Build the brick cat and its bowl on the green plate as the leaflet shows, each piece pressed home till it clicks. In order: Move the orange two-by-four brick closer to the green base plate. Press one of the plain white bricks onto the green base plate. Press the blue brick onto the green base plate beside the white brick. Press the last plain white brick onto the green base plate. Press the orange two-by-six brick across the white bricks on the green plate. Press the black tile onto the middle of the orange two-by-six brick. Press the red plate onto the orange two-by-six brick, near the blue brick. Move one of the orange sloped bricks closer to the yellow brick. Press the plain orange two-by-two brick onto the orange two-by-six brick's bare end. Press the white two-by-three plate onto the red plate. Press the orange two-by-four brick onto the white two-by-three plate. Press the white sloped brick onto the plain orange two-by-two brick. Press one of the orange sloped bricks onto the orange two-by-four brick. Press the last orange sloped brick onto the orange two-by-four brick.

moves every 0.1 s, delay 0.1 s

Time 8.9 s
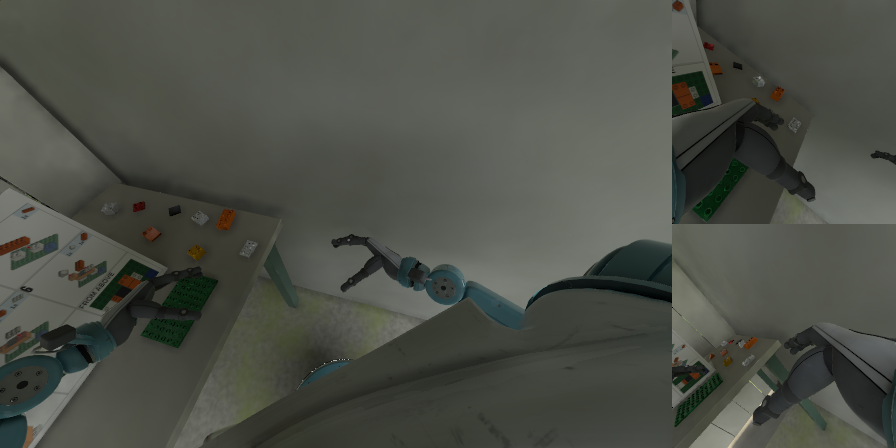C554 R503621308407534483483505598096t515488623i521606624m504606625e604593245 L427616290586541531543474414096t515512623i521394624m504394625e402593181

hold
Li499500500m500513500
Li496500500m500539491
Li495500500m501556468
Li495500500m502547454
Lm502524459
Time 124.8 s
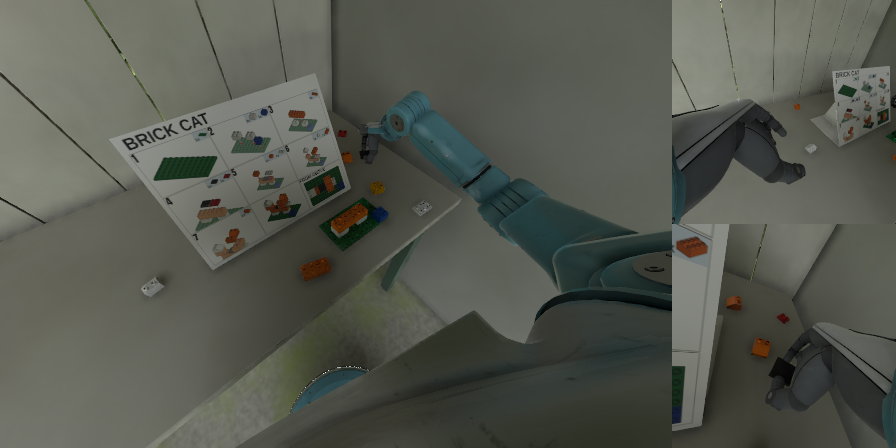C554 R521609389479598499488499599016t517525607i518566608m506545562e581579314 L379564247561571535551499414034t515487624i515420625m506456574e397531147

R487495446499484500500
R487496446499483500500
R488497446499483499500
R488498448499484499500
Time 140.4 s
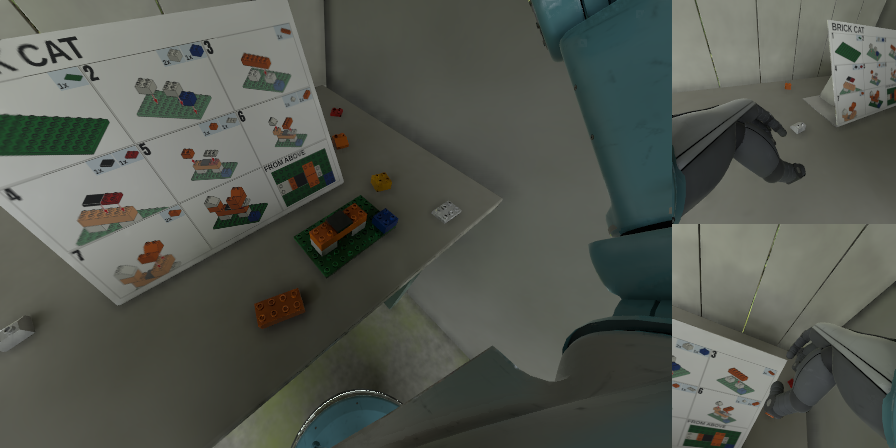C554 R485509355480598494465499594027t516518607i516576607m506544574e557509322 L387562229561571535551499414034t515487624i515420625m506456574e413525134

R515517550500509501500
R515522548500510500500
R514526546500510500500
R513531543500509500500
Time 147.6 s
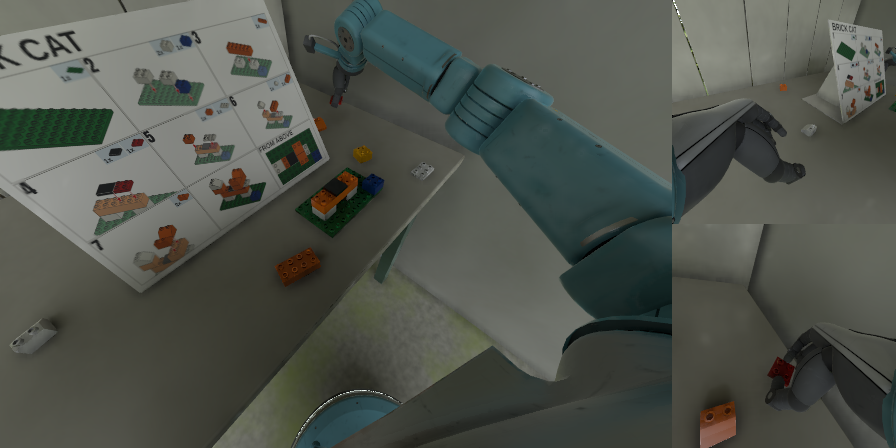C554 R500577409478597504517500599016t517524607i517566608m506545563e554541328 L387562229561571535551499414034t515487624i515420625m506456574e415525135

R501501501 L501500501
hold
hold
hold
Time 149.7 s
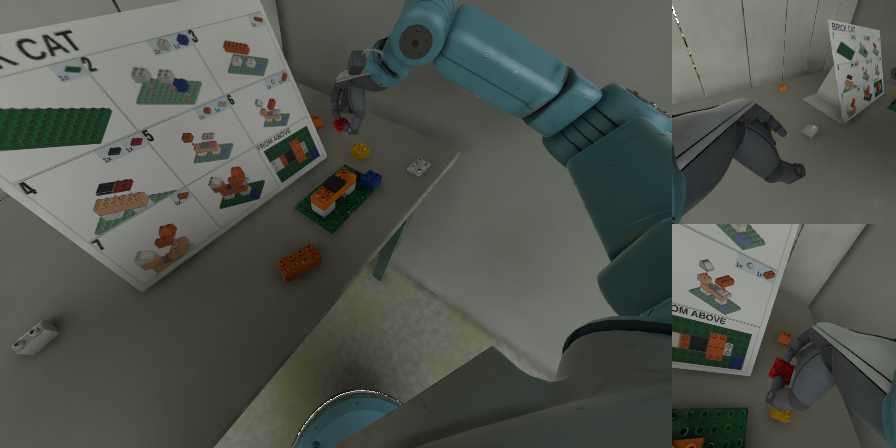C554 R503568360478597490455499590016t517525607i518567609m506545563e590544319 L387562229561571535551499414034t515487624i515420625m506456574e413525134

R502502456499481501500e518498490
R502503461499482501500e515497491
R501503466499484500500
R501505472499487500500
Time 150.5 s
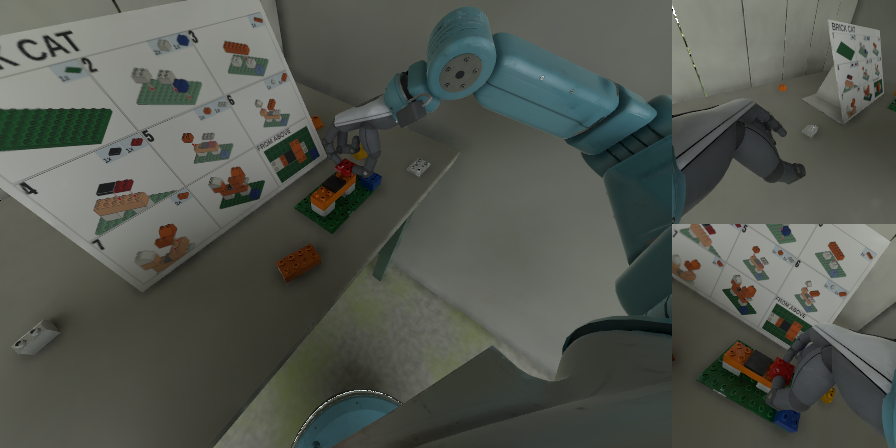C554 R505571332484597482423499564016t517525607i517567609m506545563e601545313 L387562229561571535551499414034t515487624i515420625m506456574e413525134

R500502499
R500500500499500500500
R500500500
hold
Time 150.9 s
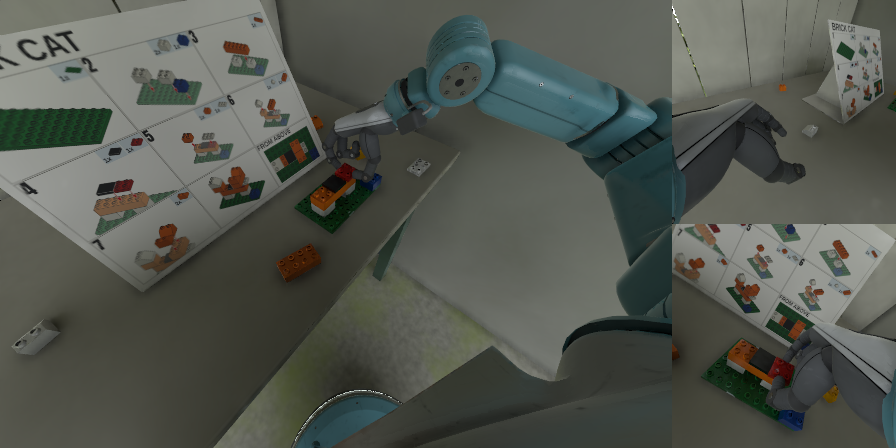C554 R505572331484597481422500563016t517525607i518567609m506545563e601545313 L387562229561571535551499414034t515487624i515420625m506456574e413525134

hold
hold
R500501502499502502500
R499502503498503503500
R499502502498502502500
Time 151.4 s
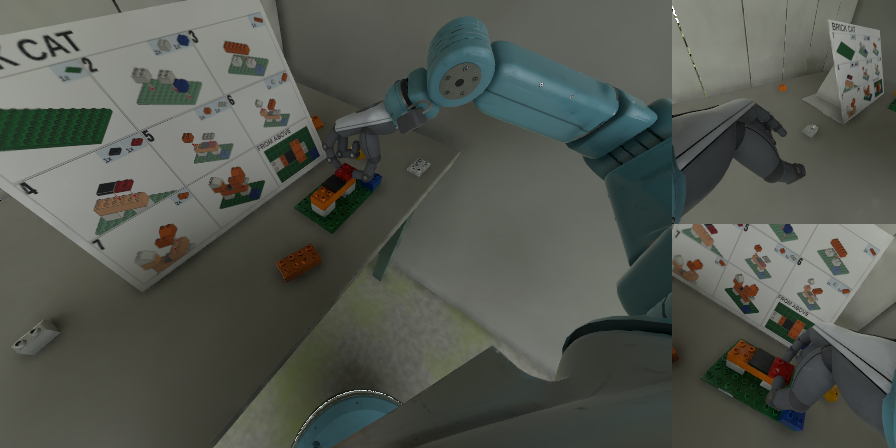C554 R505572332482596480424499565016t517525607i518567609m506545563e601545313 L387562229561571535551499414034t515487624i515420625m506456574e413525134

R499502501
R499502501
R499502501
R499502500
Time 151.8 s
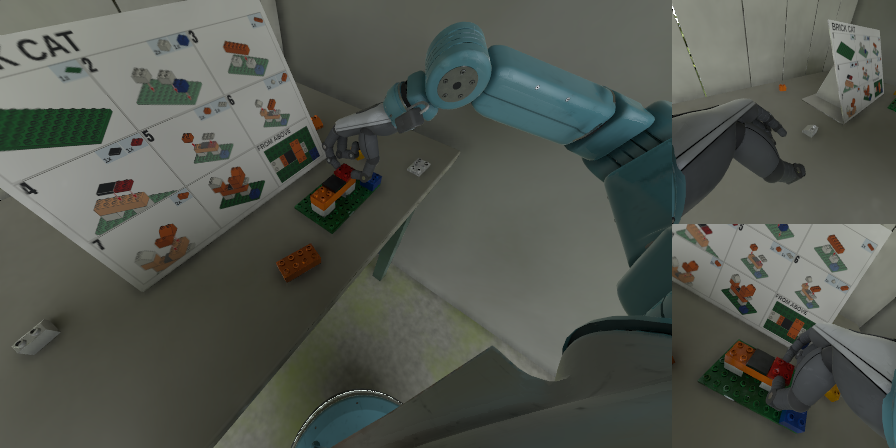C554 R504573332481596479424499565016t517525607i518567609m506545563e601546312 L387562229561571535551499414034t515487624i515420625m506456574e413525134

R499502500
R498502501i501492497
R498503501t500504497i501491496
R499502501t500503498i501492497
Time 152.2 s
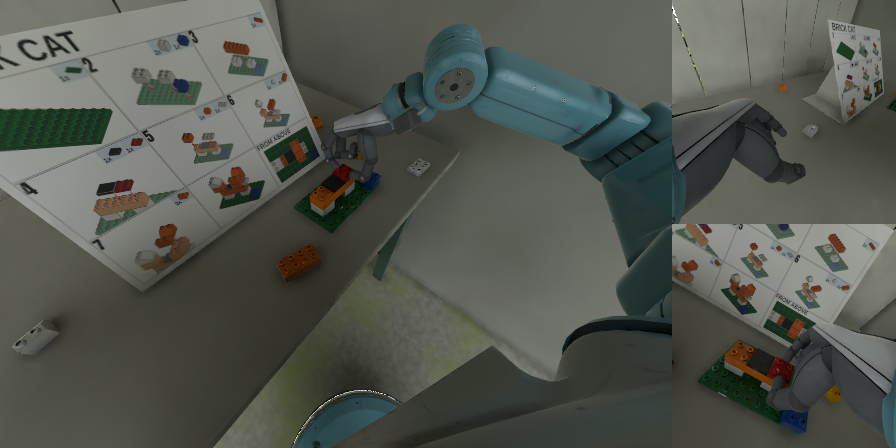C554 R503574332481596479424499565016t517525607i518567609m506545563e601546313 L387562229561571535551499414034t515487624i515420625m506456574e413525134

R499503501t500504497i501491496
R500503500t500505497i501490496
R501504500t500507497i501489495
R502505499t500508497i502488495
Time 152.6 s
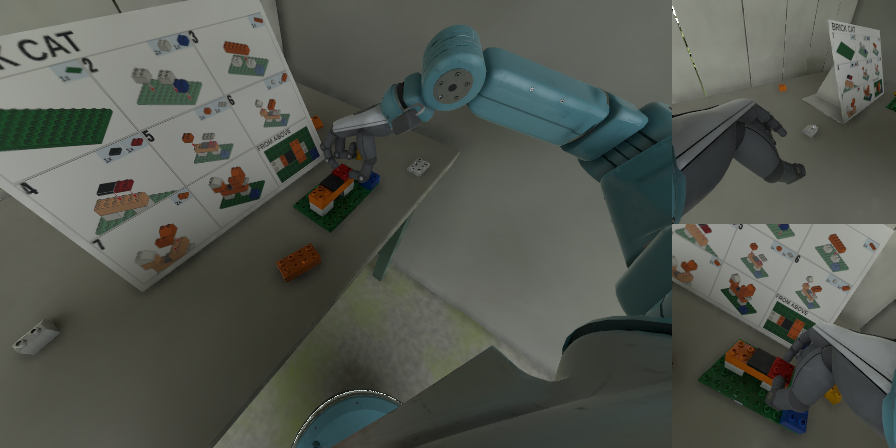C554 R503574333481596479424499565016t517525606i517567609m506545563e601546313 L387562229561571535551499414034t515487624i515420625m506456574e413525134

R502506499t500509496i502487494
R502507499499500499500
R502507499
hold
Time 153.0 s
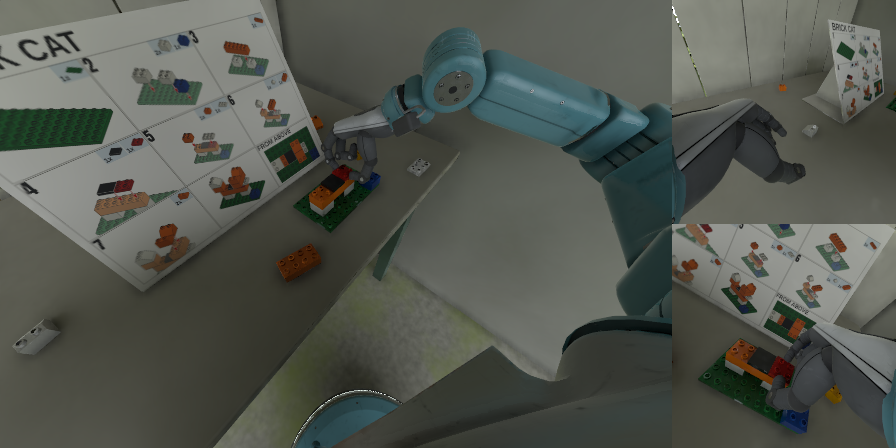C554 R504574332481596479424499565016t517525606i517567609m506545563e601546313 L387562230561571535551499414034t515487624i515420625m506456574e413525134

hold
R502504499
R501502499
R501501500500501500500
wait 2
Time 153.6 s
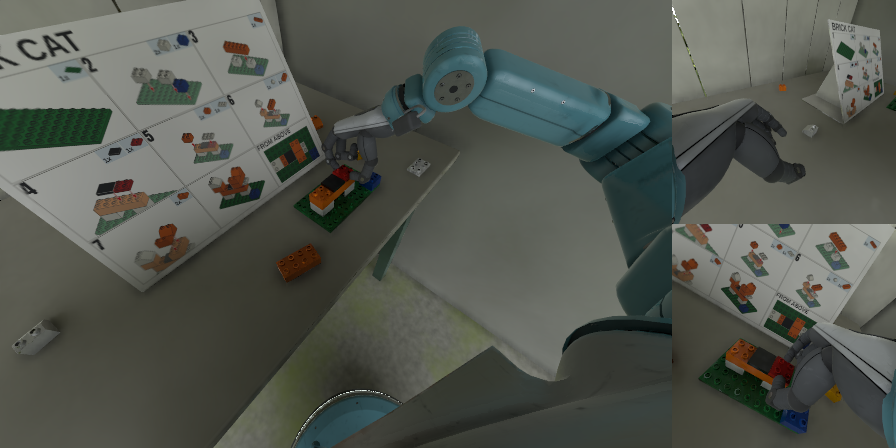C554 R504574332481596479424499565016t517525606i517567609m506545563e601546313 L387562229561571535551499414034t515487624i515420625m506456574e413525134

hold
R500501500t500504498i501493497
R500500500t500501500i500499500
Rt500499500i500501500
Rt500498500i500502500
Rt500497500i500503500
R500500500t500496500i500503500
R501496499t499494500i499507499m500499504
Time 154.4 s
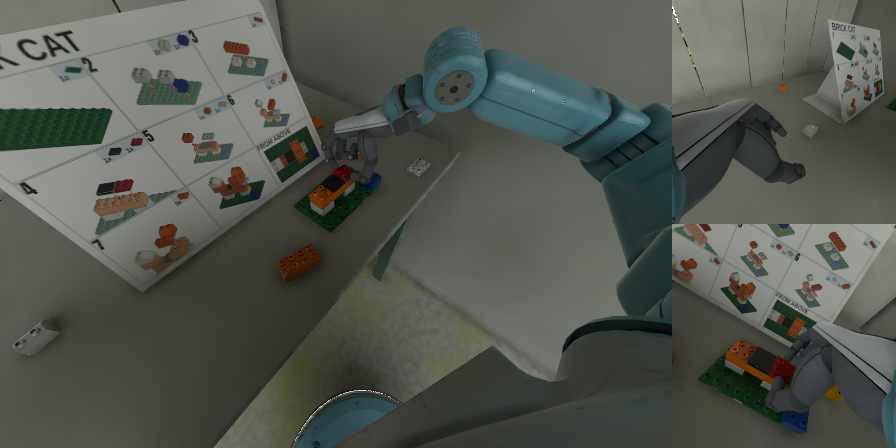C554 R504574332481596479425499566019t517523606i517570609m506545563e601546313 L387562229561571535551499414034t515487624i515420625m506456574e413525134

R503492498m500499506
R507493493m500500507
R511496489t500499500m500500506
R511499490m500500505
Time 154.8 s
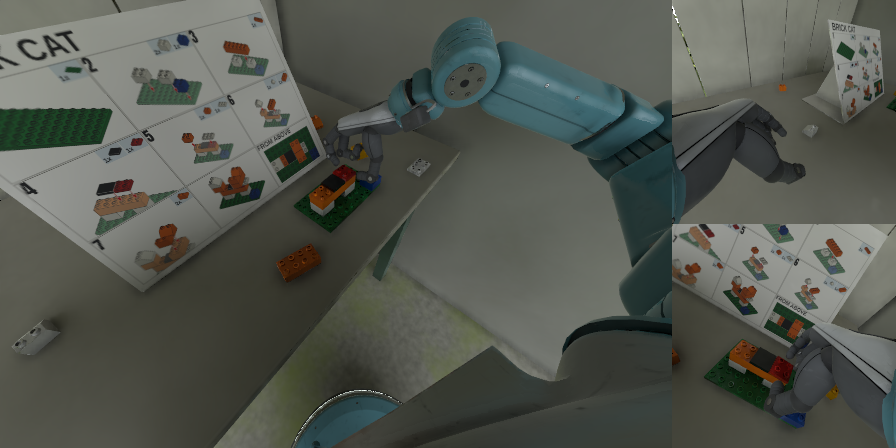C554 R506572330481596480425499566027t516518606i516576608m506544569e602545312 L387562229561571535551499414034t515487624i515420625m506456574e413525134

R508501493m500499504
R504504496
R501507499
R501509500499500499500i500499499
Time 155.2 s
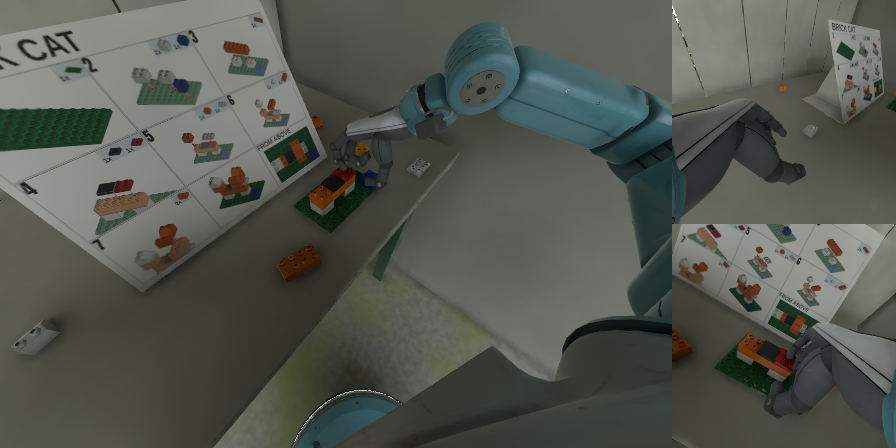C554 R509572328481596480425499566027t516518606i516576608m506543574e606544309 L387562229561571535551499414034t515487624i515420625m506456574e413525134

R501512499498499497500
R501514500497499497500i500500501
R503518500496500496500
R503521500495501495500i499502503
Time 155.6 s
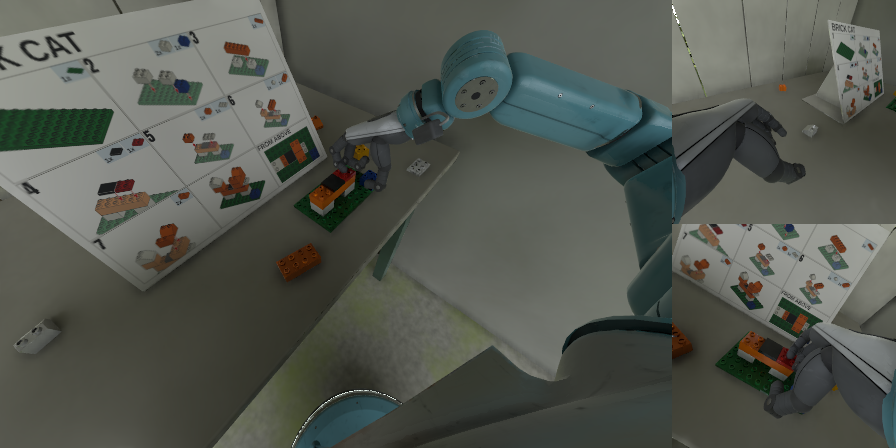C554 R509574328481596479424499565026t516518606i517574605m506543574e606545309 L387562230561571535551500414034t515487624i515420625m506456574e413525135

R503523499495501494500i498502504
R504524499i498503505
R504522499i498504506
R503517499495500496500i497504507
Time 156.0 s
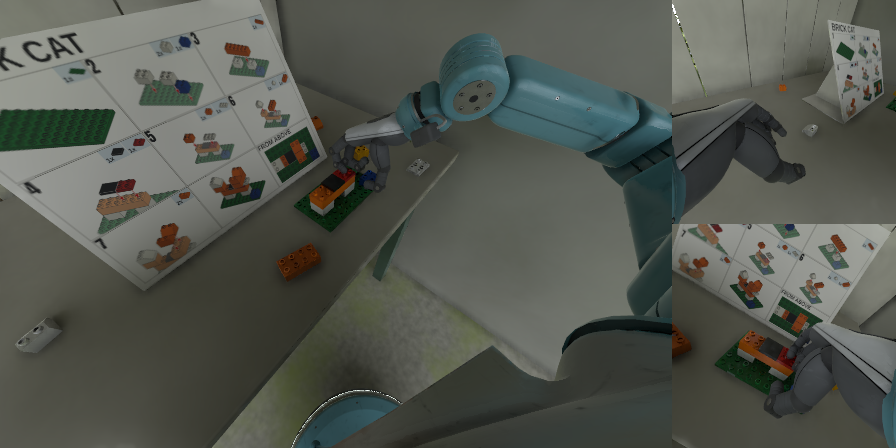C554 R509575329482596480424499565026t516518606i518574604m506543574e606545310 L387562230561571535551500414034t515487624i515420625m506456574e412525135

R502510500496500497500
R502506500497500498500i497504507
R501503500498501499500i497505506
R501502500
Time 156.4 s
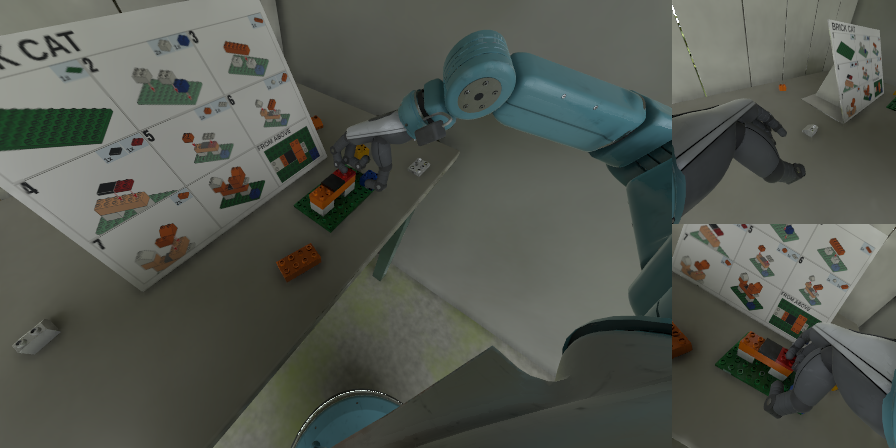C554 R509573328481596480424498565026t516518606i516574608m506543574e607545309 L387562229561571535551499414034t515487624i515420625m506456574e413525135

Ri497506504
R500504501
Ri498506502
R500504501499500499500i498506501
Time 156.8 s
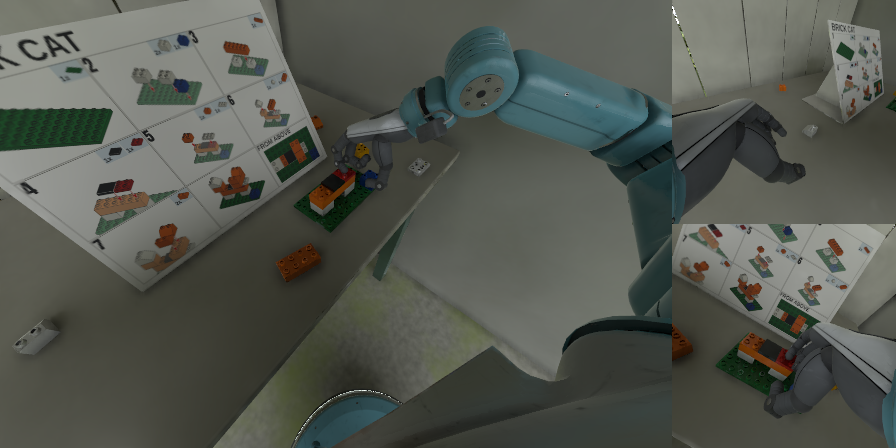C554 R509573328481596480424498565026t516518606i516575610m506543574e607545309 L387562229561571535551500414034t515487624i515420625m506456574e413525135

hold
Ri498505500
hold
hold
R499499502i498503500
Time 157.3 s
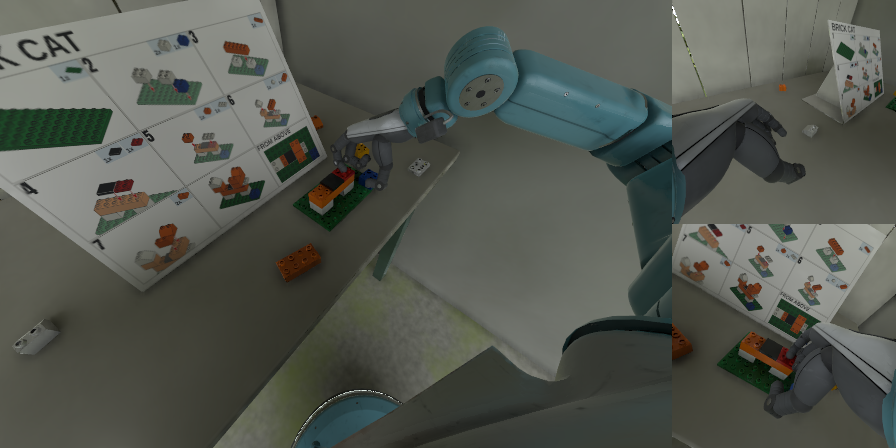C554 R509573328481596480424499565027t516518606i516577609m506543574e607545309 L387562229561571535551499414034t515487624i515420625m506456574e413525134

R499493506
R497487514499501500500i499501499e492494507
R496484523i500497499
R493485534500502500500i501496498
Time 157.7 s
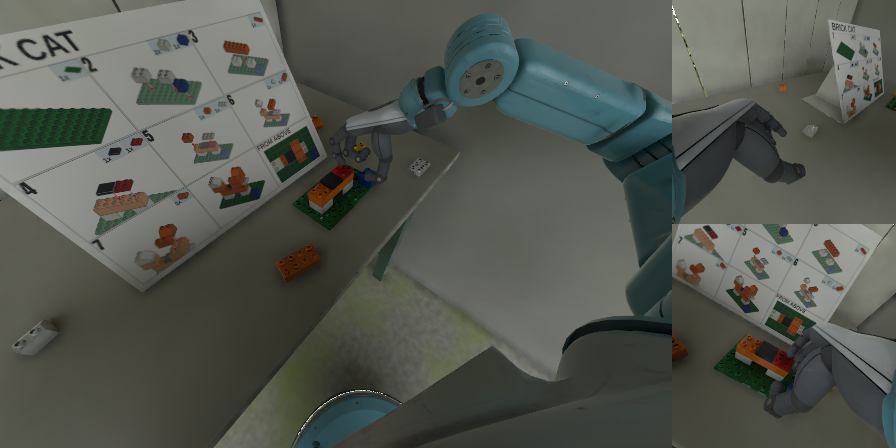C554 R508570330481596479425500566029t516518606i515580609m506543574e605544310 L387562229561571535551499414034t515487624i515420625m506456574e413525134

R490488542499503500500
R487493548499505500500
R485497550500505501500i500499500
R484501551500506501500
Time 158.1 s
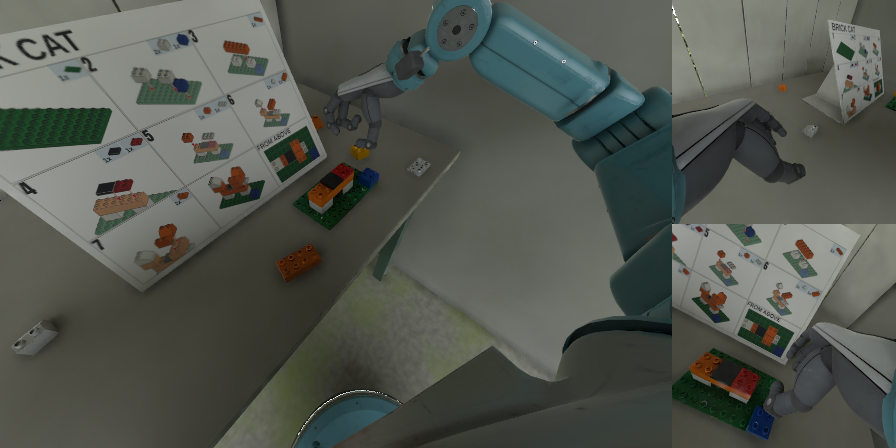C554 R504565347480596478428501569027t516518606i516576607m506543574e596543316 L387562229561571535551499414034t515487624i515420625m506456574e413525134

R483504550500507501500
R482508550500507500500e466498513
R482511549500507500500
R482513545500506501500
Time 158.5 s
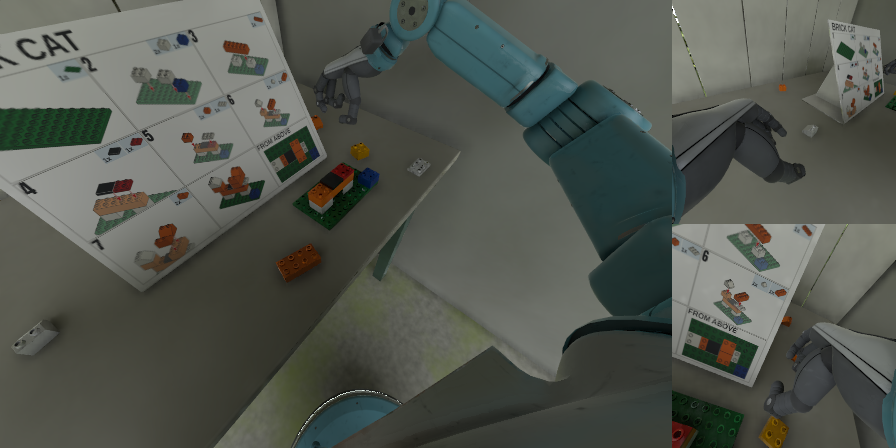C554 R497566369477595479434501575027t516518606i516576607m506543574e581544323 L387562229561571535551499414034t515487624i515420625m506456574e413525134

R483516540500506501500
R486517534500505500500
R488518527501504500500
R491519519501503500500
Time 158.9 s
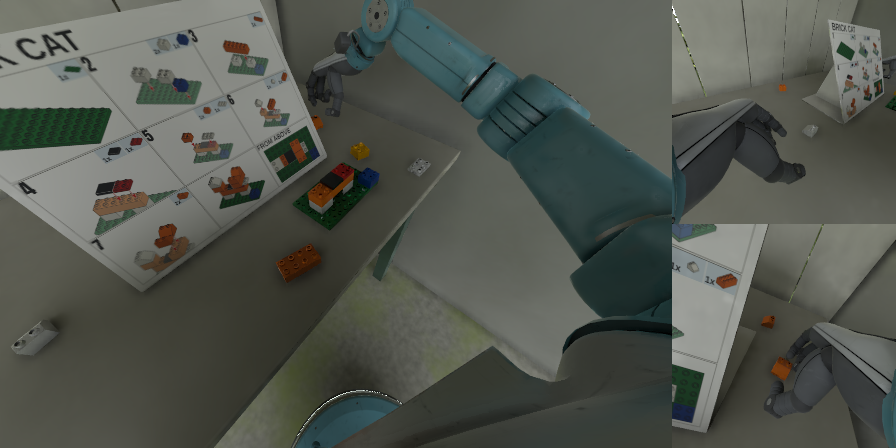C554 R490572386475594479440502580027t516518606i516576607m506543574e565544326 L387562229561571535551499414034t515487624i515420625m506456574e413525134

R495519512501503500500
R498515506
R499511502
R499507500
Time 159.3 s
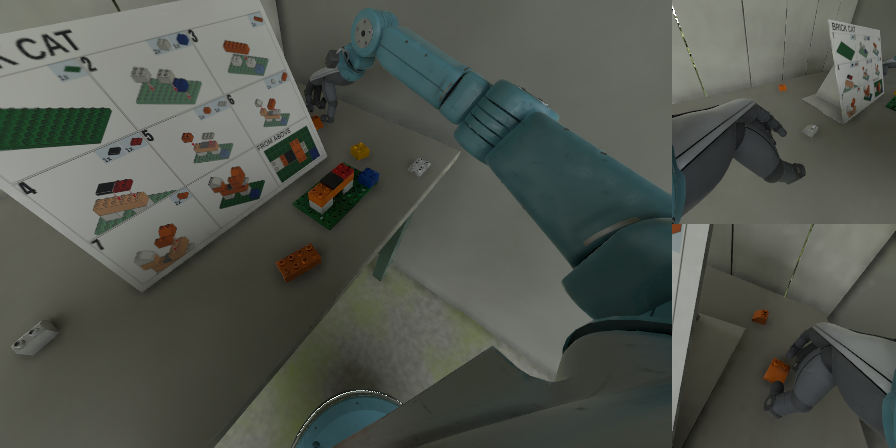C554 R487579391474595480443501582027t516518606i516576607m506543574e559546326 L387562229561571535551499414034t515487624i515420625m506456574e413525134

hold
hold
hold
hold
R499501500500499501500
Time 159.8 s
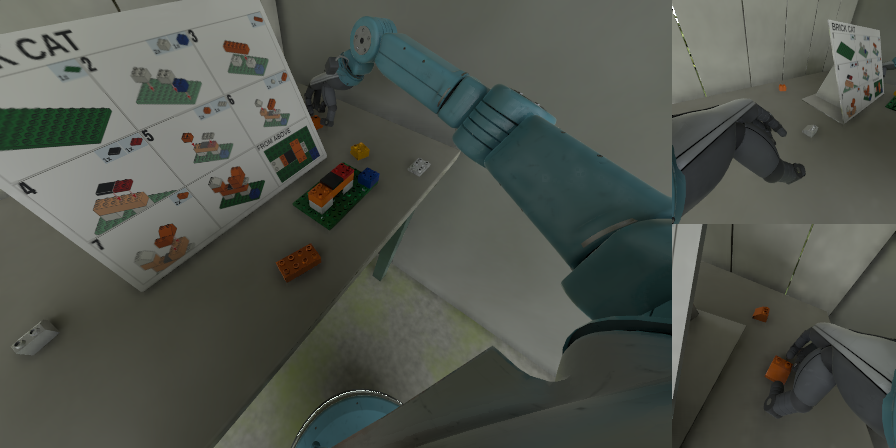C554 R487581391474595481443501582027t516518606i516576607m506543574e559547326 L387562229561571535551499414034t515487624i515420625m506456574e413525134

R498503501
R497507501500498501500
R497510501
R498510501500498500500
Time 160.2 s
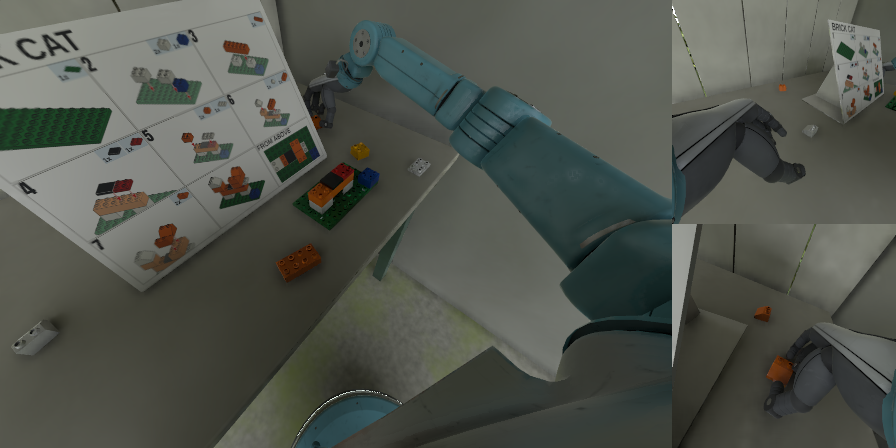C554 R486583392473594480441500581027t516518606i516576607m506543574e558547326 L387562229561571535551499414034t515487624i515420625m506456574e413525134

R499509501
R499507500
R500505500
hold
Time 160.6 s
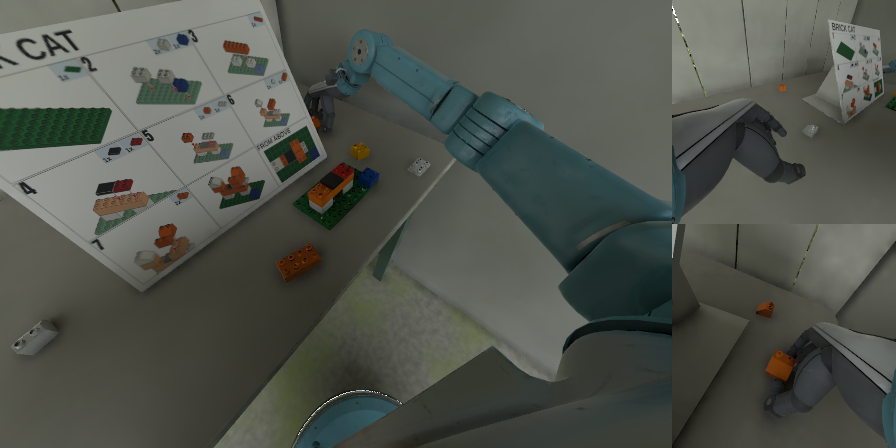C554 R486586392474594480440500580026t516518606i516576607m506543574e556549326 L387562229561571535551499414034t515487624i515420625m506456574e413525134

R500504500500500500500
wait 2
R499504499
R498503499
Rt500500501
R499504499i500501501
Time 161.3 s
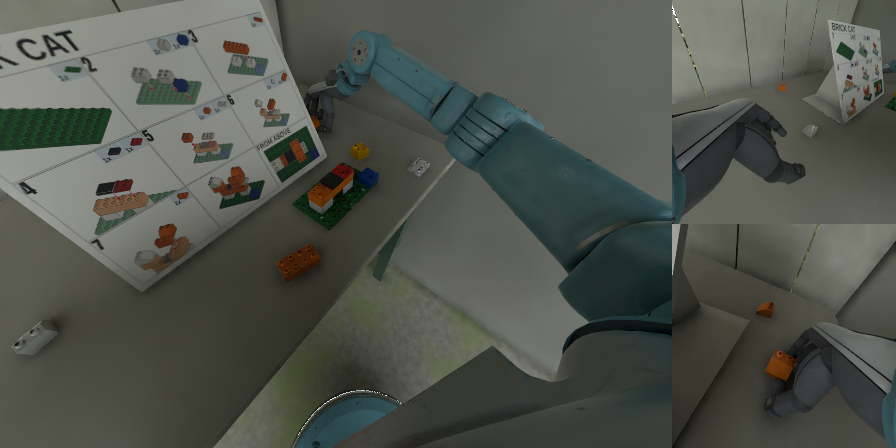C554 R485586392473594480440500580026t516518606i516575607m506543574e556549326 L387562229561571535551499414034t515487624i515420625m506456574e413525134

hold
hold
Rt501505500i501495500
hold
Ri500495500
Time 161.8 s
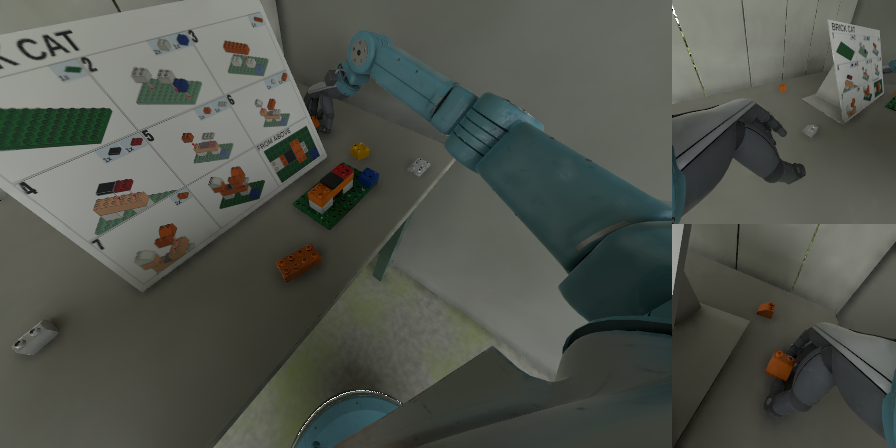C554 R485586392473594480440500580024t517520606i517574608m506543574e556549326 L387562229561571535551499414034t515487624i515420625m506456574e413525134

Ri500495500
Ri500495500
Rt499500500i500495500
Rt499496500i501495500
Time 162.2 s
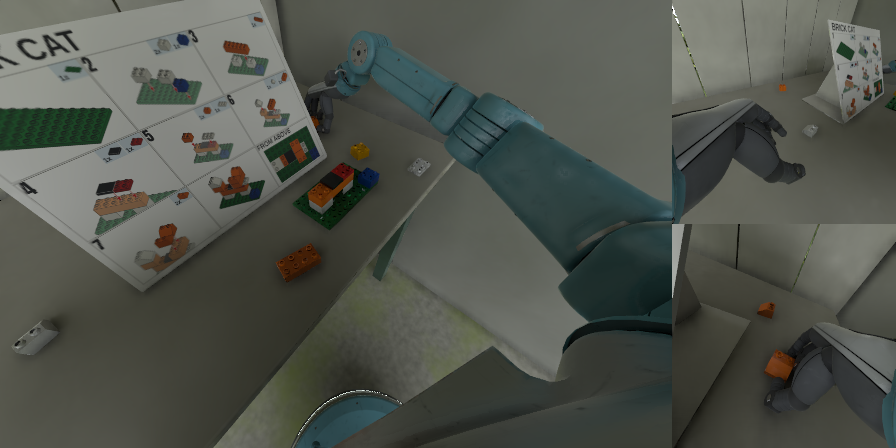C554 R485586392473594480440500580018t518522606i517568607m506543574e556549326 L387562229561571535551499414034t515487624i515420625m506456574e413525134

R500503500t499501500i500499500
Rt500506499i501496498m500500498
Rt500511498i501493497m500500497
Rt500511498i501492496m500500497
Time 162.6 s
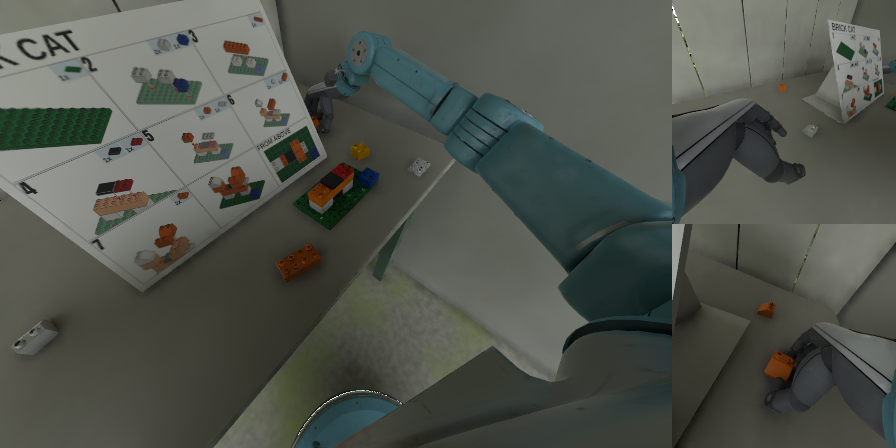C554 R485586392473594480440500580016t518523606i518566607m506543573e556549326 L387562229561571535551499414034t515487624i515420625m506456574e413525134

Rt500511497i502489495m500500497
Rm500500497
Rm500500497
Rm500500497
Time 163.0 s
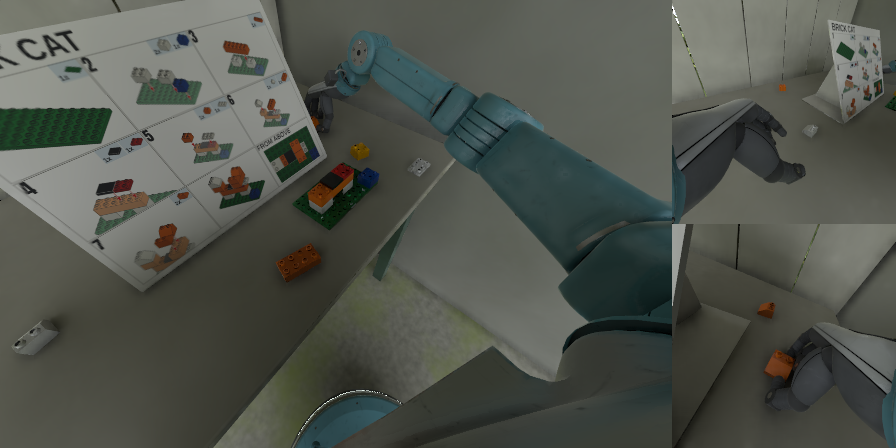C554 R485586392473594480440500580016t518524606i518567608m506543569e556549326 L387562229561571535551499414034t515487624i515420625m506456574e413525134

R500501500
R500496500m500500497
R504491498500499500500
R510485494500497500500t500507497i501492497m500500497
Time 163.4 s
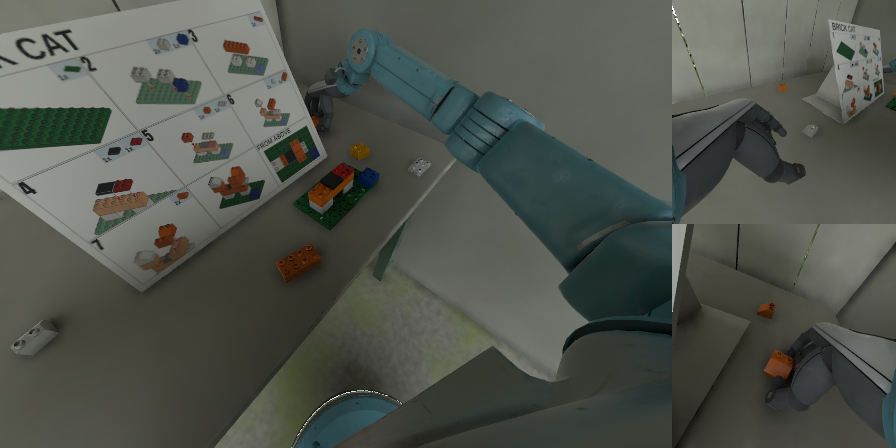C554 R485585391474594480440500580015t518525607i518567608m506543566e557549326 L387562229561571535551499414034t515487624i515420625m506456574e413525134

R517486490500494500500t499504498i500494498m500501498e522495500
R522492487500490500500e525498498
R525498486500488500500i501494498m500501499
R525503486500488500500m500501499
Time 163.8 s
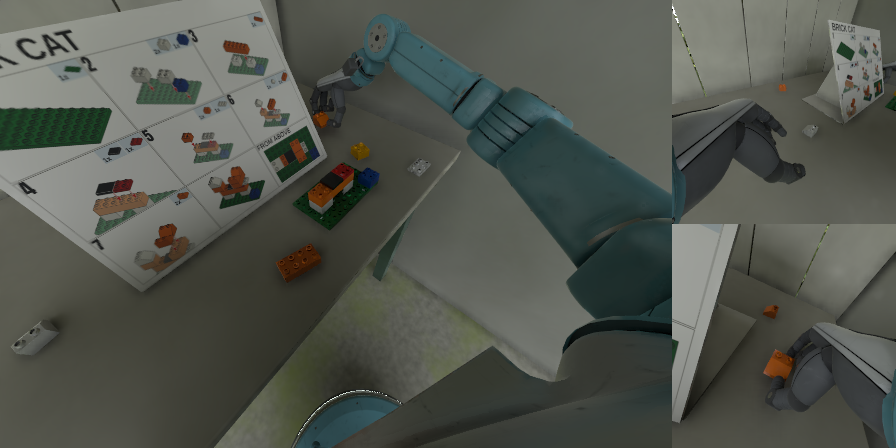C554 R493580387476594478431500573016t517525607i517567608m506544563e565547326 L387562229561571535551499414034t515487624i515420625m506456574e413525134

R522506487500489500500
R517509490499491500500t500504498
R511510493499495500500
R506509497500498500500
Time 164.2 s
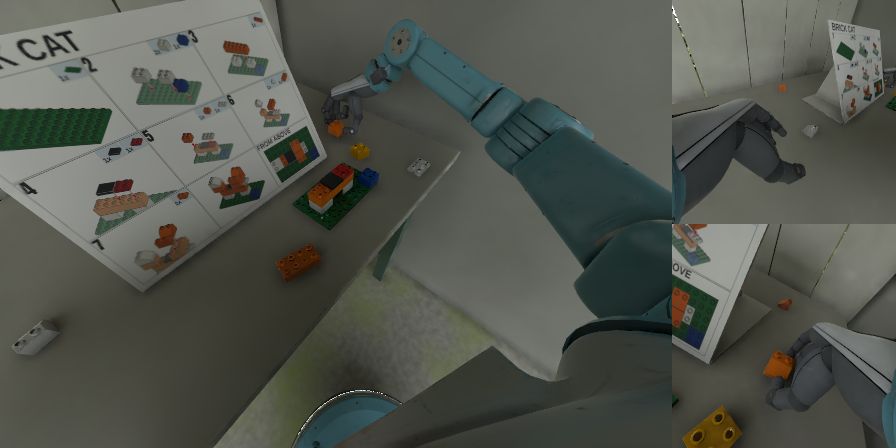C554 R502583382480594474422500562016t517525607i517567608m506545562e573550324 L387562229561571535551499414034t515487624i515420625m506456574e413525134

R502507499500499500500
R500506500
R499505500
hold
